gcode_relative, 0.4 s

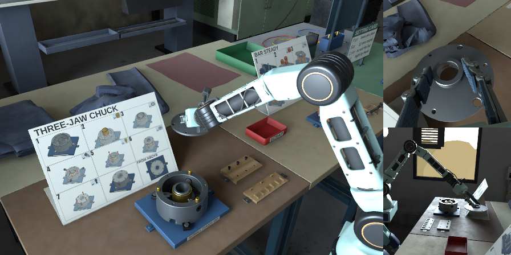R 689 -148 157, 63 -54 -56, -65 -76 0, 58. Camera 69 690 805, 50 -67 -55, -79 -61 3

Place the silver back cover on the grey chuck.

G91 G1 X-36.7 Y39.2 Z84.0 A0.3 B0.0 C-0.4 S43.2
